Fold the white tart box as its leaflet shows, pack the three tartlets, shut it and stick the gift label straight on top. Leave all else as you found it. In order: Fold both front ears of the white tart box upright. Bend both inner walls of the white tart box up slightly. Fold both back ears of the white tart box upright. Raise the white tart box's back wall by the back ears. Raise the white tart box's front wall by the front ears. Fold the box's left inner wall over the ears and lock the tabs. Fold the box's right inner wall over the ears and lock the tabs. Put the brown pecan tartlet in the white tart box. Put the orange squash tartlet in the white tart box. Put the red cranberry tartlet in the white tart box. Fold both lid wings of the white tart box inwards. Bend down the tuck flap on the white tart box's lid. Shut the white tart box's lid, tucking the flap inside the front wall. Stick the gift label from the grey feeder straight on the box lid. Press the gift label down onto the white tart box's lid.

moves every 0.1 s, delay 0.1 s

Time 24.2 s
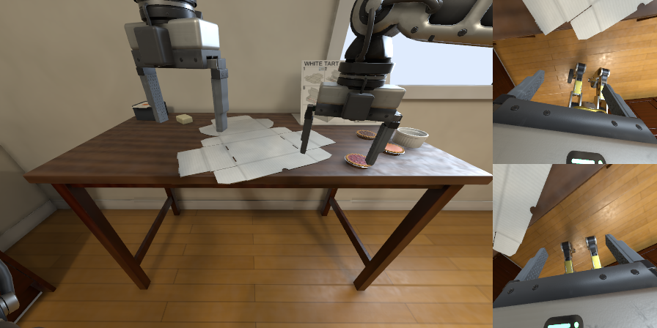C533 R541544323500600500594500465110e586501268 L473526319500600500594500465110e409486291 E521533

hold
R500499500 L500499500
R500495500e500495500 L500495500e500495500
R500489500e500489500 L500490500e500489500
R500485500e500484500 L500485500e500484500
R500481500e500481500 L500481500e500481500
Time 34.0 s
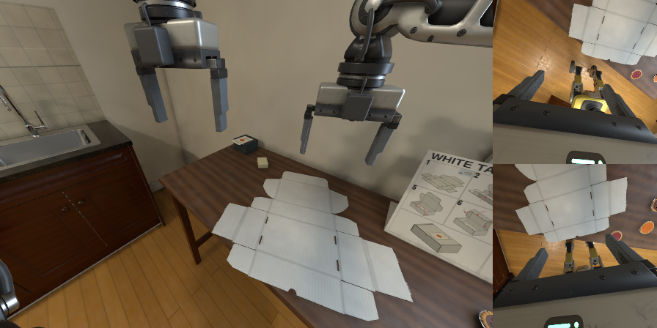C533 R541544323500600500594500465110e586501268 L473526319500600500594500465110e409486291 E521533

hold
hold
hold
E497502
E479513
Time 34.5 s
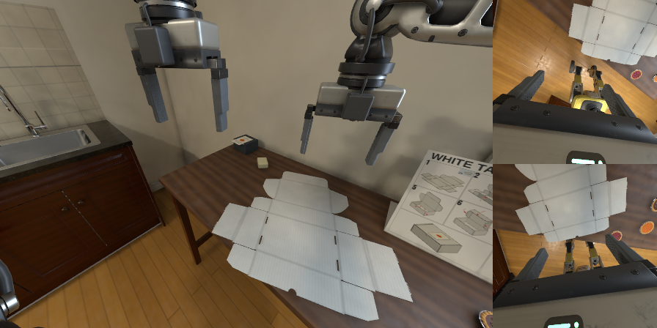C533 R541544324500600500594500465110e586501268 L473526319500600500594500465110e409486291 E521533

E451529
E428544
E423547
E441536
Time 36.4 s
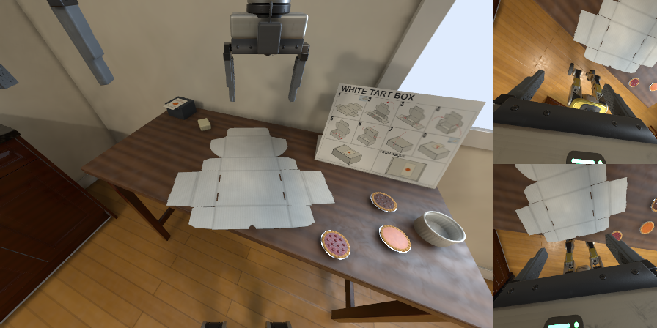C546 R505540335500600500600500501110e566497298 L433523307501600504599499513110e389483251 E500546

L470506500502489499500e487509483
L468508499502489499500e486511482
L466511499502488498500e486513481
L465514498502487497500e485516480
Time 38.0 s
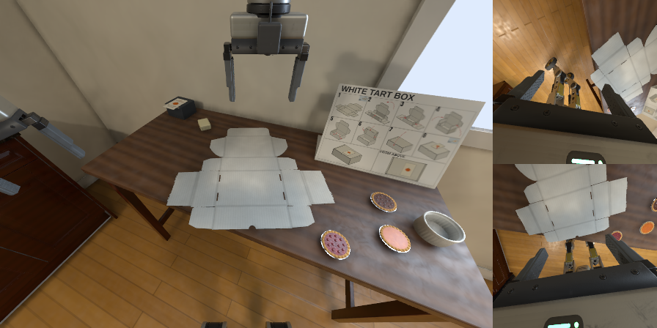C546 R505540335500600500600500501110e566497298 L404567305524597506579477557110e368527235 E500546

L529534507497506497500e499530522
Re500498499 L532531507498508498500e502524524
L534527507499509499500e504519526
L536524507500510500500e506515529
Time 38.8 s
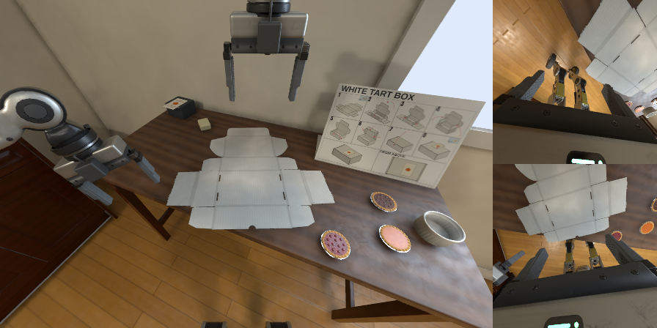C546 R505540335500600500600500501110e566496298 L432589310523597496592480535110e372542258 E500546

L526511501502511505500e510497526
L522509501502510506500e511496525
L518508501502510506500e511494523
L516508500502509506500e510494520
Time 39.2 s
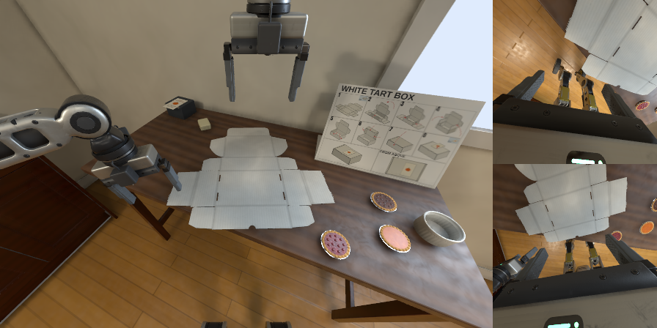C546 R505540335500600500600500501110e566496298 L441593311514599495597487519110e377540269 E500546

L513506500503508506500e510494518
L510505500503507505500e509491515
L508504500502506505500e509492514
L506503500502505504500e506493510
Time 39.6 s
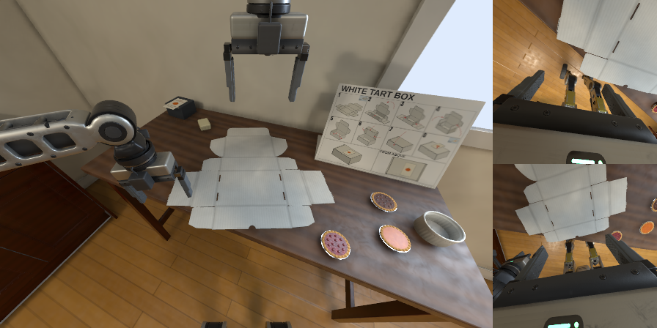C546 R505540335500600500600500501110e566496298 L446595311505600498600495508110e381537276 E500546

L504503499501505503500e506495508
L502502500501504503500e504495506
L501501500501502502500
L501501500501501501500
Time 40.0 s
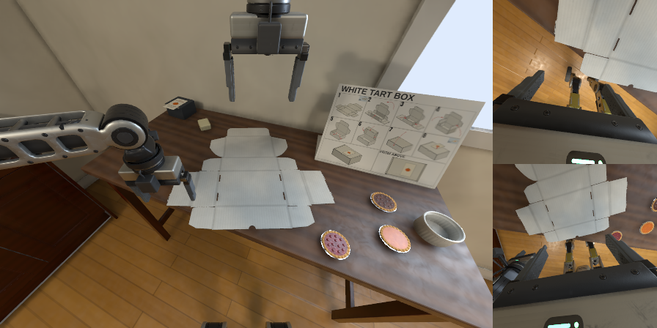C546 R505540335500600500600500501110e566496298 L447596311501600500600499503110e383535279 E500546

hold
hold
R502502499500500500490 L500501500500500500463
R509510496 L500508500
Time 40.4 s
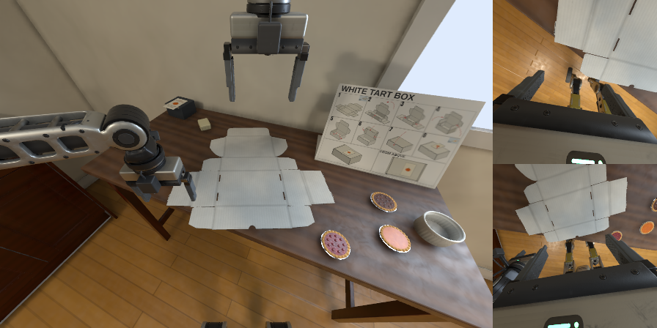C546 R505540334500600500600500501105e567496298 L447596311500600500600500502105e383535279 E500546

R517521493500500500476 L500515500500499500460
R527533489 L500519500500499500462
R535542485500499500482 L500519500500500500460
R538545484 L501519500500500500463
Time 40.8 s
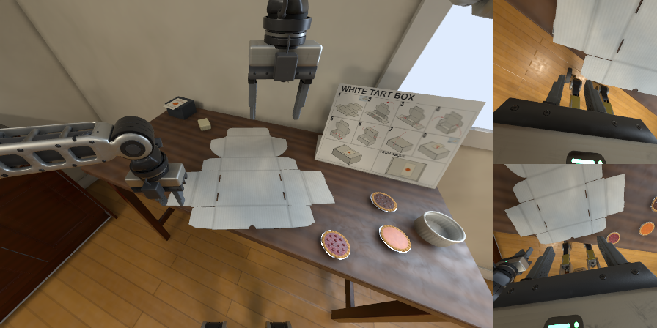C546 R514551331500600500600500501067e575500297 L447603311500600500600500503026e383537279 E500546

R538545484499500500482 L501518500
R538545484499500500500 L500511500
R538545483500499500482 L499504500
R538544483e533520481
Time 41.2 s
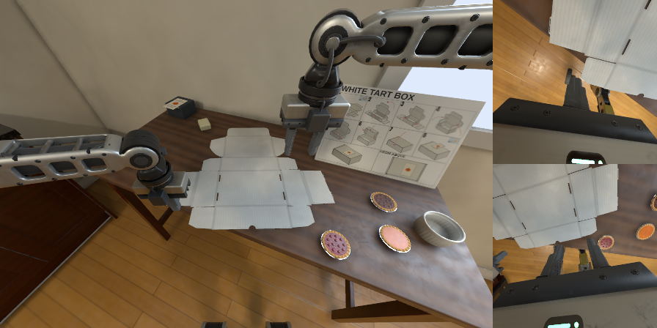C546 R531570324500600500600500502031e593509293 L448609311500600500600500503000e384540279 E500546

R538544483500500500482e530519479
R537545484
R536545484500500500492
R530545487
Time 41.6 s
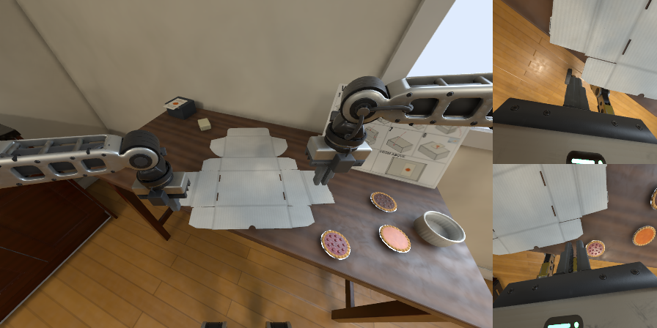C546 R549592316500600500600500502000e610521281 L447609311500600500600500503000e384541279 E500546

R521542491
R511535495
R504526498
R501514500
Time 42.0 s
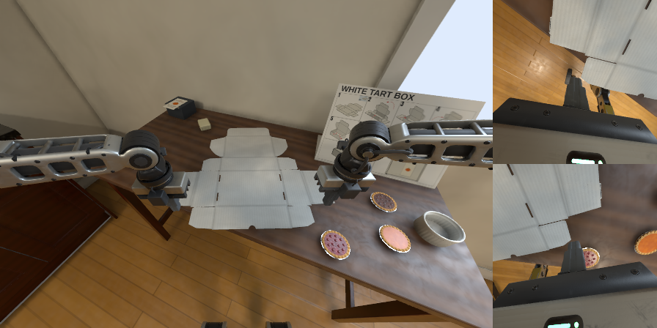C546 R554606313500600500600500502000e613527278 L447609311500600500600500503000e384541279 E500546

hold
R500500500
hold
R500502500 L500501500
R500509501e498500503 L500509501
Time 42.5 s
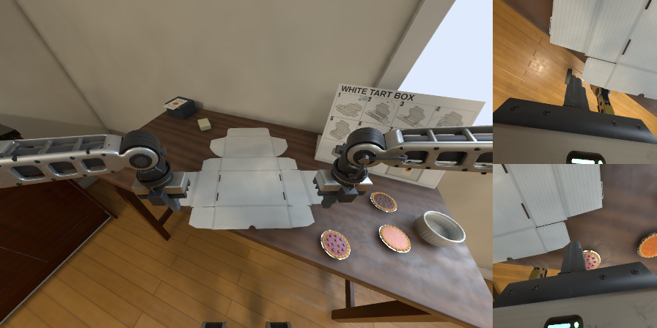C546 R554609313500600500600500502000e613529279 L447609311500600500600500503000e384541279 E500546

R500519502 L500519502
R500529502 L501530503e506509505
R500535502 L501535504500501500500
R500530502 L500530503
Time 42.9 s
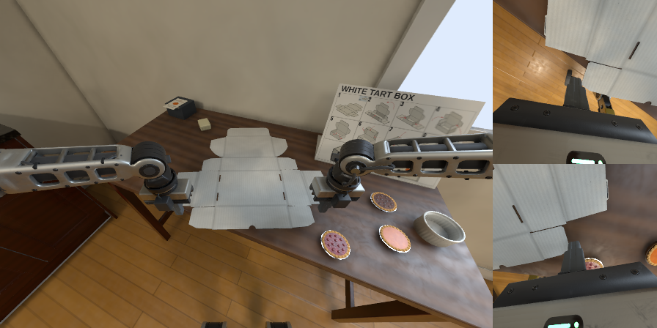C546 R554621314500600500600500502000e610533282 L448620312500600500600500503000e386545281 E500546

R499520502 L500520502
R496509500 L505509501500500500500
R493503500 L508503500
R491501500500500500500 L508500500
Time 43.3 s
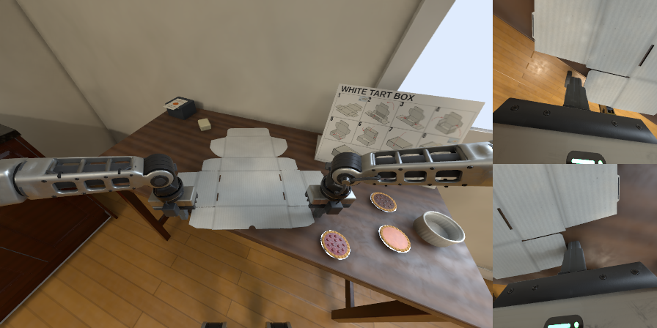C546 R553626315500600500600500502000e608536284 L449626313500600500600500502000e388548283 E500546

R493500500 L506500500
R496498500500500501500 L504498500500500499500
R496495500500500504500 L504494500500500497500
R494488500500500508500 L505487501500500493500
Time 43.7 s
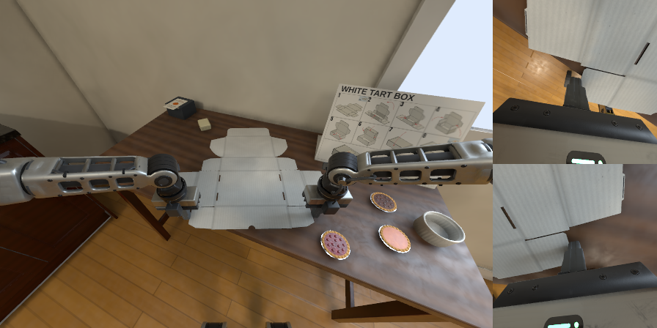C546 R552625314500600500600500502000e607536285 L450626312500600499600500502000e389548283 E500546

R492482500500499511500 L507482500501500489500
R490479500500499513500 L510480500501500486500
R488480500500500514500 L513480500500500485500
R487484500500500512500 L513484500500500488500
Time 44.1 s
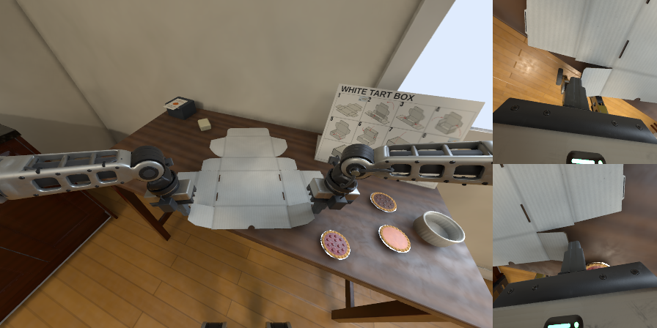C546 R550617315483599499599517502000e613534278 L453617313517599500599483503000e383545278 E500546

R490490500500500508500 L510491500500500493500
R502502500500500503500 L498502500500500498500
R514513500500500498500 L486514500500500502500
R517522500500500494500 L483523500500500505500
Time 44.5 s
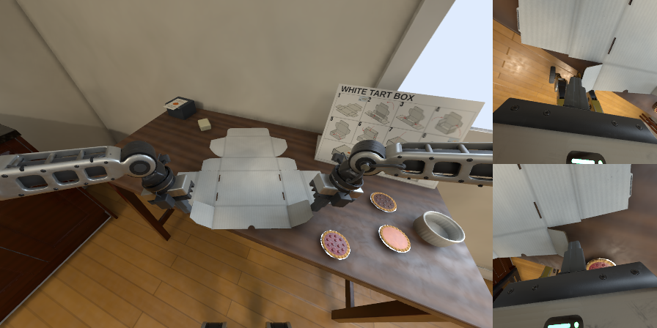C546 R550617315479598499598521502000e615534276 L452617313521598500598479503000e381545275 E500546

R512524500500500493500e494504509 L488524499500500507500e505505505
R503519501 L497518500e505502507
R496510501500500502500 L504510501500500498500e502503502
R491501499500500513500 L510501500501500486500
